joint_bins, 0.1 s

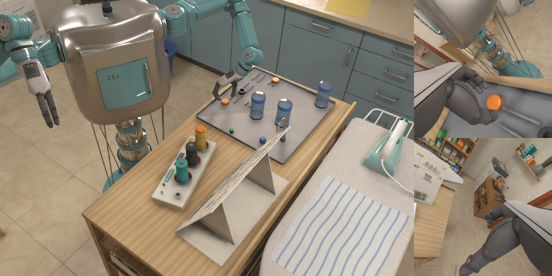R joints 107 53 -51 109 81 -112 49, 442 -273 443, 0 0 -100, 100 0 0, 96, tips 15 -12 123, 21 106 124, 4 106 125. L joints 87 110 -115 118 117 -66 -109, 176 413 46, 1 0 -100, 18 98 0, 47, tips 15 -16 124, 24 -77 126, 6 -78 125. Torso joints 365. Base. Camera 1342 -221 1142, -63 29 -72, 43 90 0

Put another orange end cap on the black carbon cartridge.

128 128 128 128 128 128 128 255 128 128 128 128 128 128 128 128 128 127 124 124 125 127 133 127 124 128 128 128 128 128 128 128 128 128 128 128 128 128
